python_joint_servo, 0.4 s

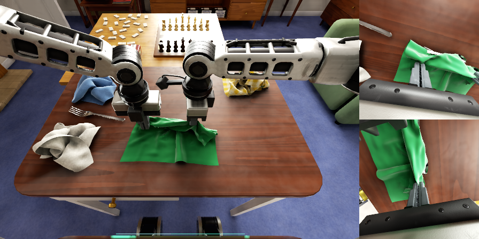R joints 81 23 -95 101 80 -84 -10, 398 -41 857, 0 0 -100, 100 1 0, 2. L joints 101 29 -122 110 91 -62 78, 387 105 850, 0 -1 -100, 0 -100 1, 2. Torso joints 397. Base. Head 0 54. Camera 113 0 1260, 58 0 -81, 0 -100 0
right.servo_j([1.405, 0.393, -1.657, 1.770, 1.392, -1.459, -0.182])
right.gripper.move(0.002)
left.servo_j([1.768, 0.504, -2.124, 1.920, 1.590, -1.079, 1.366])
left.gripper.move(0.002)
torso.move(0.397)
base.move(0.000, 0.000, 0.000)
head.move(0.000, 0.950)

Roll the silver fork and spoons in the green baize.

right.servo_j([1.407, 0.376, -1.630, 1.659, 1.475, -1.489, -0.285])
right.gripper.move(0.004)
left.servo_j([1.765, 0.488, -2.103, 1.797, 1.739, -1.129, 1.210])
left.gripper.move(0.004)
head.move(0.002, 0.952)
